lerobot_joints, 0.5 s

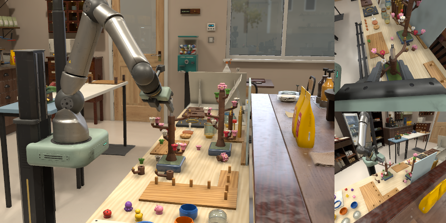R joints -14 15 -44 125 59 75 42, 436 -1 248, 19 72 -67, 97 -25 0, 44. Torso joints 491. Camera 740 -1422 526, -20 96 -19, 98 20 0
{"j1.pos": -14.5, "j2.pos": 14.6, "j3.pos": -43.6, "j4.pos": 124.5, "j5.pos": 59.2, "j6.pos": 75.2, "j7.pos": 42.5, "grip.pos": 40, "t1.pos": 491.4}

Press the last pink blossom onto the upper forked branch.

{"j1.pos": -23.6, "j2.pos": 3.6, "j3.pos": -39.7, "j4.pos": 132.7, "j5.pos": 44.9, "j6.pos": 64.1, "j7.pos": 45.4, "grip.pos": 40, "t1.pos": 491.3}
